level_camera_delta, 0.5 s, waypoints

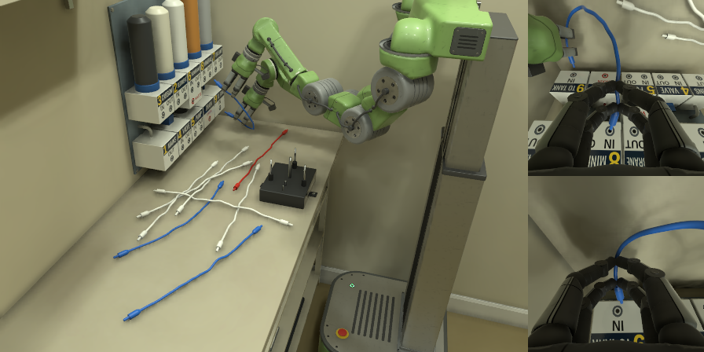R -83 826 1720, -48 87 15, -30 0 -95, 0, tips 18 -6 147, 18 7 148, -18 8 148, -18 -7 147. L -112 651 1582, -48 87 15, -30 0 -95, 0, tips 19 5 147, 18 -5 148, -18 -3 146, -18 9 145. Base. Camera 1691, 0 54 84, 100 -1 0

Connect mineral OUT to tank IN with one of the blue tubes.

R475489516t500540467i500448449m500446448r500551451 L500500500t500461468i500550449m500548451r500453457 B500500500
